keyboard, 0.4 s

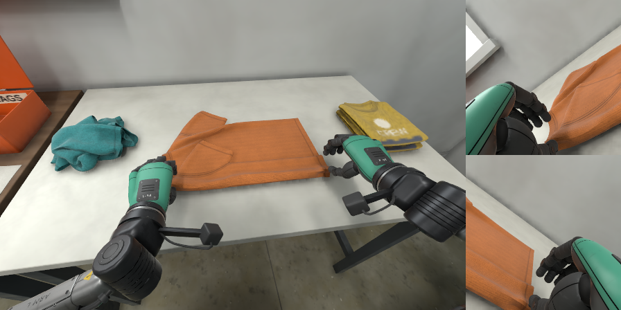R 240 356 307, -8 86 51, -11 -51 85, 25, tips 15 27 124, 21 67 125, 4 67 125, -13 67 121, -27 69 110. L -134 375 256, -7 83 56, 12 56 -82, 25, tips 15 -27 124, 21 -67 125, 4 -67 125, -12 -67 122, -28 -70 109. Base. Head -4 36. Camera 422, 1 74 67, 100 -1 0

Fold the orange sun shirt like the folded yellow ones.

R> a1 r5 w4 k2 q1 l1 index 0 1 0 ring 0 1 0 little 0 1 0 L> d1 r6 w5 k1 l1 thumb 0 1 0 index 0 -1 0 middle 0 -1 0 ring 0 -2 0 little 0 -1 0
